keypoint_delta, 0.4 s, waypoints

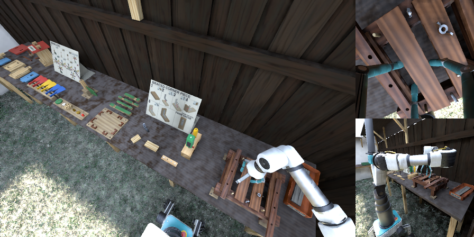R 364 847 189, 0 100 0, 1 0 -100, 61, tips 0 -34 199, 36 21 200, -31 17 199. Base. Camera 988, -1 82 57, 100 1 0

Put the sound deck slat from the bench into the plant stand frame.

R499503500501500484501500516t500503500i490494498m506502499 B500500500
